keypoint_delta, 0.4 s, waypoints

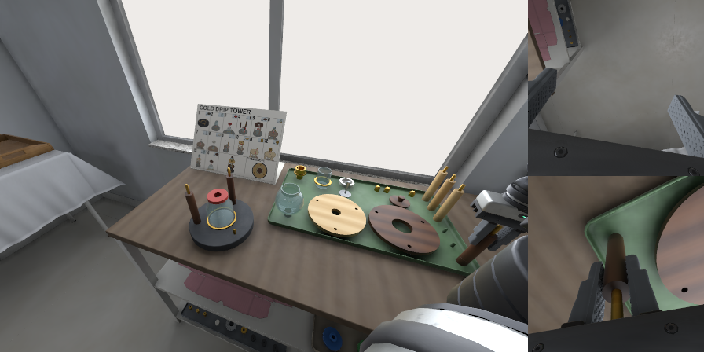R 521 372 266, 0 100 0, -86 0 51, 21. L -372 -5 2, 0 100 1, -64 1 -77, 110. Base. Head -31 35. Camera 466, 0 57 82, 100 0 0

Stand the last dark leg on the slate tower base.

R500490500490500506510500494 B500500500
